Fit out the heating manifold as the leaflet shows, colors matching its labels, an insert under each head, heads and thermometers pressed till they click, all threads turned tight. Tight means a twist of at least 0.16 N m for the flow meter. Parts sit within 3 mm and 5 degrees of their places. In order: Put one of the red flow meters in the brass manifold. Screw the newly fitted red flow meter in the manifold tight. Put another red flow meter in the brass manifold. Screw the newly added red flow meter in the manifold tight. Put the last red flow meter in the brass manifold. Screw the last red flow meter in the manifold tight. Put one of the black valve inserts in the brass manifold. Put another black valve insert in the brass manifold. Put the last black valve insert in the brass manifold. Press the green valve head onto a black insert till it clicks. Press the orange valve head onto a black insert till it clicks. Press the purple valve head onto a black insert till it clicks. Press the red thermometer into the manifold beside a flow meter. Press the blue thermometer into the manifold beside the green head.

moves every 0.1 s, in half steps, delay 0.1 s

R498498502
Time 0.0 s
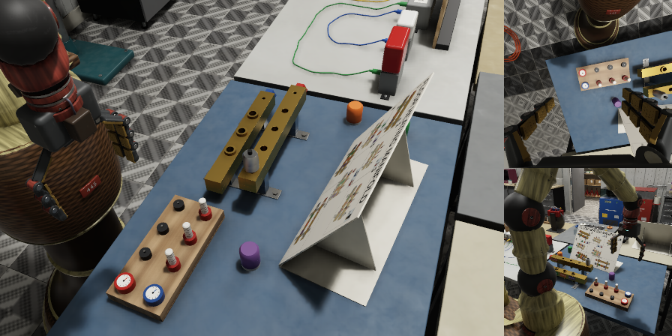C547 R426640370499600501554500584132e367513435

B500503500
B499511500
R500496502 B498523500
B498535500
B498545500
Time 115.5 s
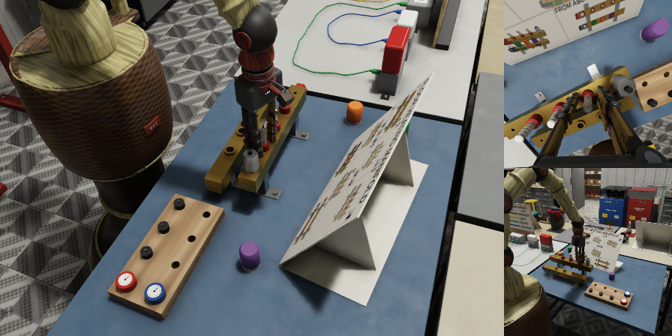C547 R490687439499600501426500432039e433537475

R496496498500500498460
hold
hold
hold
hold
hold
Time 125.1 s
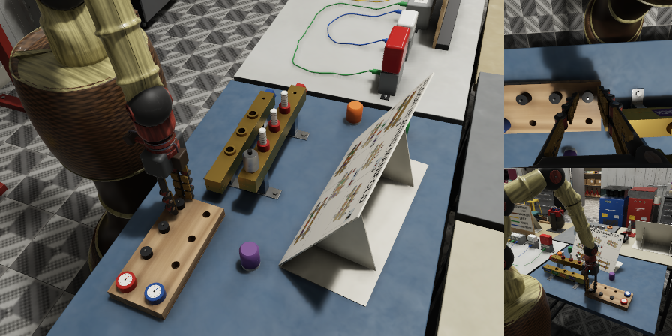C547 R440707417499600501540500592040e415543454

hold
hold
hold
R498496502500500500460
hold
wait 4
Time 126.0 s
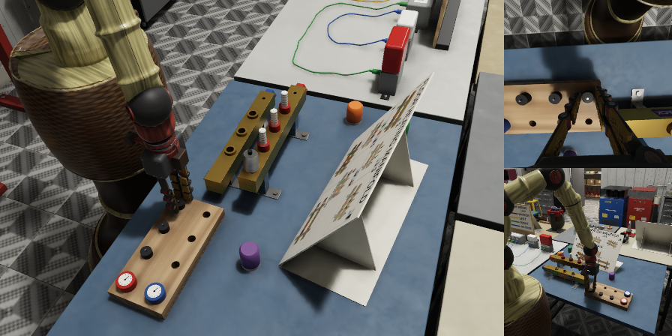C547 R440707417499600501540500592027e415543454

hold
hold
hold
hold
R500488502
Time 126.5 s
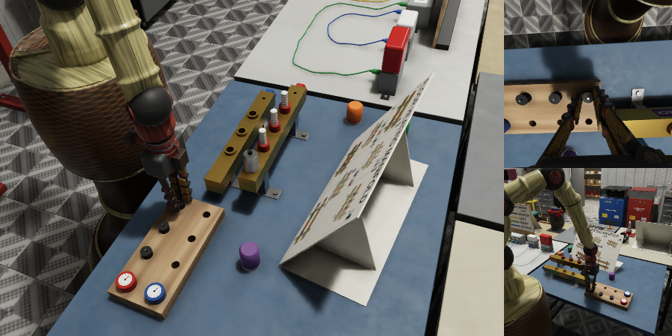C547 R440707417499600501540500592022e415543454

R500474502
R503456508
R509444519
R523442538
R541448564
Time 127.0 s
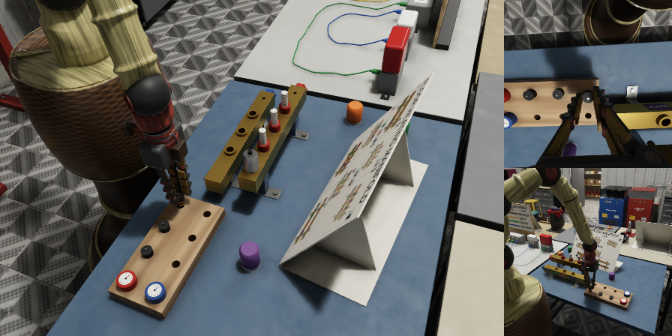C547 R441700418499600500540500592022e413538459

R555456583
R563462591
R562468595
R562472595502498498500
R562476595
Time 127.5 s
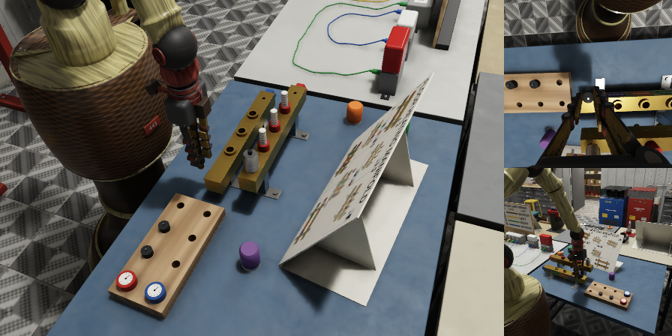C547 R455690438498600499540501592022e416531475

R563478593
R562480595
R562482595
R561486593504498498500
R559490589
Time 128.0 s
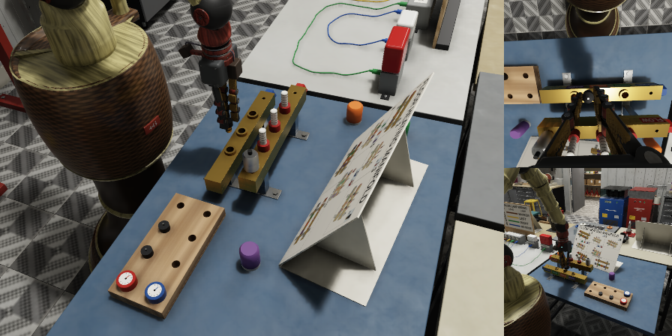C547 R471685462498600499539502592022e420528489

R552496576
R539504559
R523512538
R511516519
R504512506
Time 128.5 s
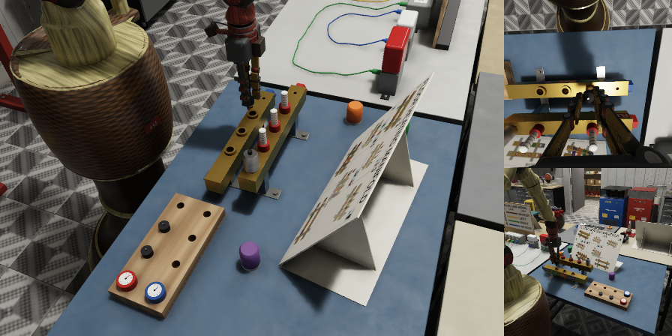C547 R482685479499600500538501592022e426529496

R500506502
R498500500
hold
hold
hold
hold
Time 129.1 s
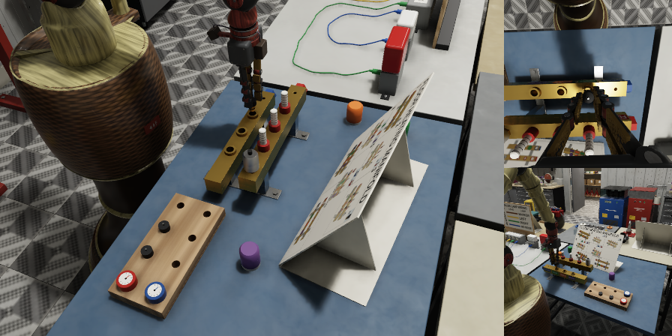C547 R483687480499600501538500592022e428530496

hold
R496498496
hold
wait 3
R498500500
R498504500
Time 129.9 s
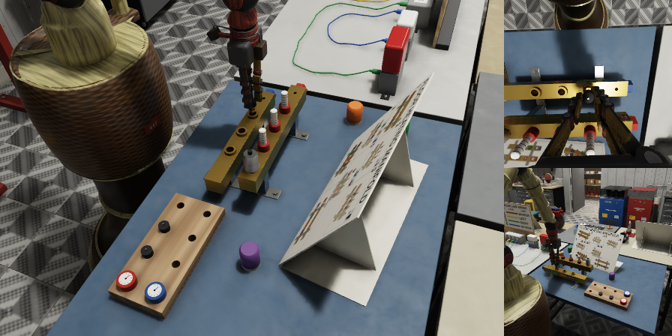C547 R483688480499600501538500592022e428530495

R498508498
R498508498
R496508500
R496508500
R496510500
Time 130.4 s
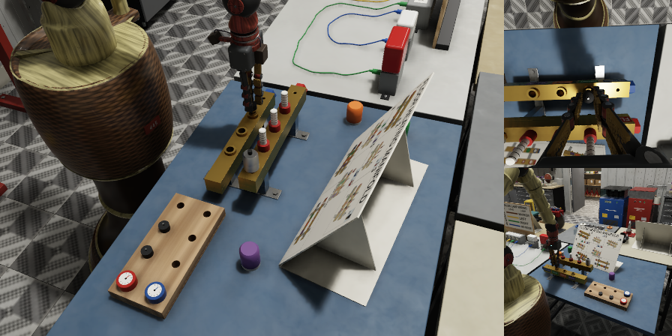C547 R483690480499600501538500592022e430532495

R498510500
R498510500
R498508500
R496508500
R498506498
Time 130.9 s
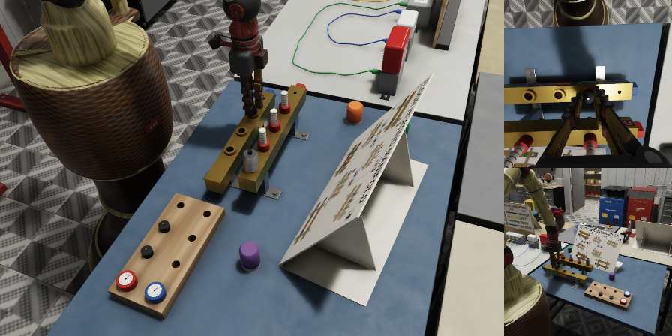C547 R483694480499600501538500592022e432534494

R498504498
hold
hold
R496498500500500500518
hold
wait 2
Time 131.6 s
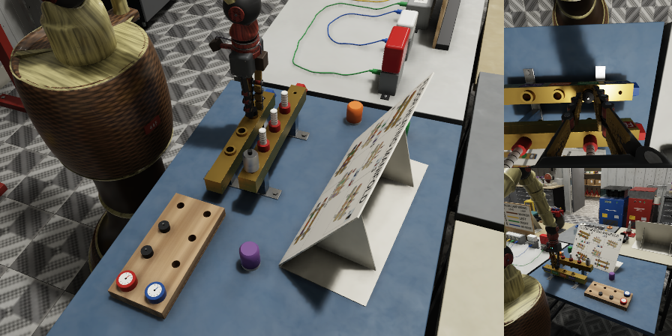C547 R483695480499600501538500592022e433535494

hold
hold
hold
hold
R498490498
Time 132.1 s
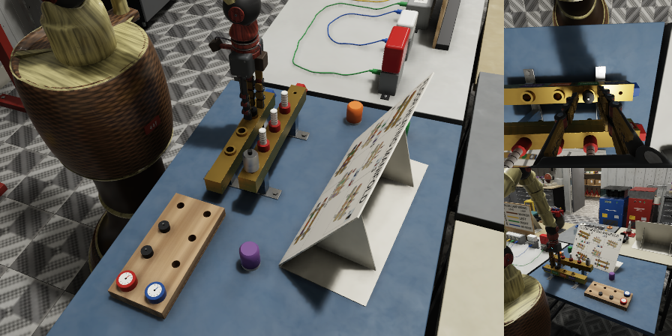C547 R483695480499600501539500592040e433535494

R498476498
R493460489
R480446472
R464448449
R448460426500502500500
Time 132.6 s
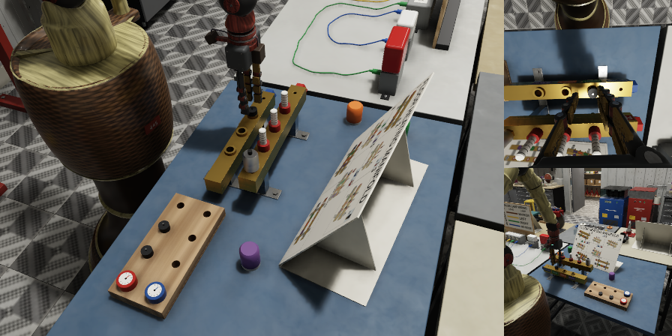C547 R482688477499600501538500592040e428531494

R439476409
R434490400
R436500398
R434508400
R434512400
